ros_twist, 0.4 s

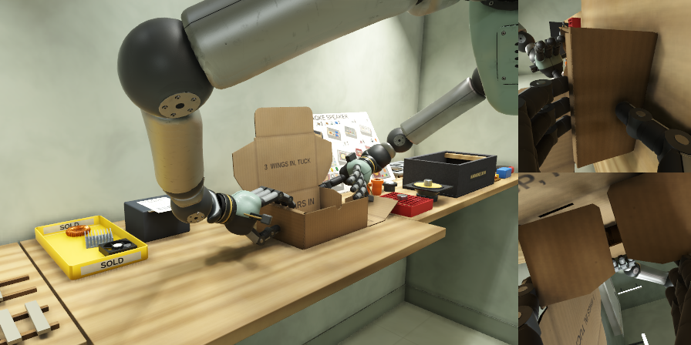R 556 -116 80, -7 95 -29, -97 1 26, 126, tips 0 -75 145, 23 72 147, 0 73 146, -23 73 147. L 522 112 52, 3 -94 -34, 2 34 -94, 42, tips 0 20 143, 23 -41 147, 0 -40 147, -23 -40 147. Base. Camera -105 673 321, 76 -62 -19, -63 -78 0

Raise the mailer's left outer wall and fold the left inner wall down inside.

right_twist: {linear: {x: 0.001, y: -0.001, z: -0.001}, angular: {x: 0.00, y: 0.00, z: 0.00}}
right_gripper: {position: 0.126}
right_thumb: {thumb_x: 0.000, thumb_y: 0.003, thumb_z: 0.000}
right_index: {index_x: 0.000, index_y: 0.000, index_z: 0.000}
right_middle: {middle_x: 0.000, middle_y: 0.000, middle_z: 0.000}
right_ring: {ring_x: 0.000, ring_y: 0.000, ring_z: 0.000}
left_twist: {linear: {x: 0.000, y: 0.004, z: 0.031}, angular: {x: 0.75, y: 0.04, z: 0.00}}
left_gripper: {position: 0.023}
left_thumb: {thumb_x: 0.000, thumb_y: -0.007, thumb_z: -0.001}
left_index: {index_x: 0.000, index_y: 0.005, index_z: -0.002}
left_middle: {middle_x: 0.000, middle_y: 0.005, middle_z: 0.000}
left_ring: {ring_x: 0.000, ring_y: 0.003, ring_z: 0.000}
cmd_vel: {linear: {x: 0.000, y: 0.000}, angular: {z: -0.002}}
